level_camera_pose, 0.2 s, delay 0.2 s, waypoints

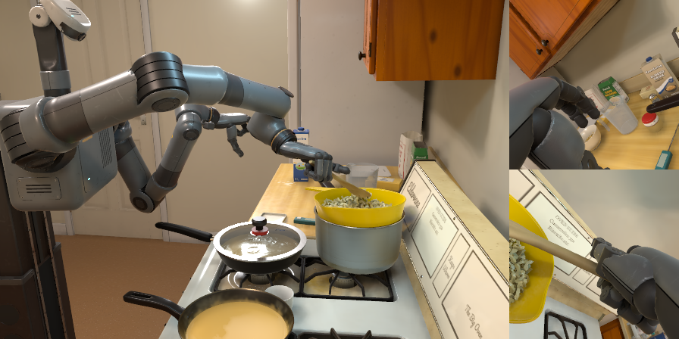R 143 340 970, 15 90 -41, 81 -35 -46, 0, tips 57 100 77, 25 45 59, 6 44 54, -14 43 54. L -23 303 1331, 42 88 23, -76 48 -43, 65, tips 17 -6 124, 27 -87 124, 6 -88 125, -13 -40 67. Base. Camera 1507, -1 28 96, 100 3 0
R536585493515590459581465454000t500500500i500500500m500500500r500500500 L494576583542588523424548457065t500500500i500500500m500500500r500500500 B500500500

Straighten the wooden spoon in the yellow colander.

R547570489523577440591461485000i500501497m500502499r500501497 L494576583543588523424548457065i500500501m500501500 B499500500
